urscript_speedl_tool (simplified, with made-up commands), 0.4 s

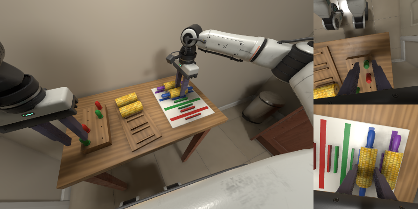R 123 384 437, 0 100 1, -37 -1 93, 42. L -246 313 140, 0 100 0, -93 0 -37, 34. Base. Head -16 49. Camera 422, 0 75 66, 100 0 0

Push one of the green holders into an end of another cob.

right: speedl(in_tool([0.001, 0.001, 0.012, 0.00, 0.00, 0.00]), a=5)
right: rq_move(147)
left: speedl(in_tool([0.000, 0.000, 0.000, 0.00, 0.00, 0.00]), a=5)
left: rq_move(186)
set_base([0.000, 0.000, 0.000])
set_head([0.00, 0.00])
